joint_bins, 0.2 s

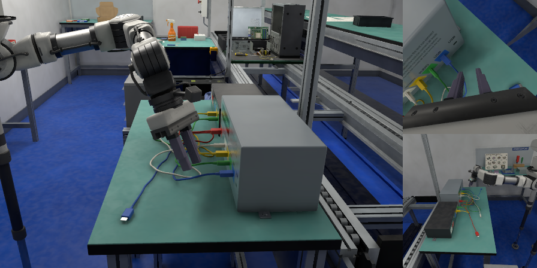R joints -18 101 92 100 -80 -70 -52, 756 -326 92, 36 -22 -91, -55 -84 -1, 28. Torso joints 618. Base. Camera 733 -1011 428, 6 93 -37, 100 -6 2

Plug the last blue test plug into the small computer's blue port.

124 125 125 134 122 134 155 65 128 128 128 128
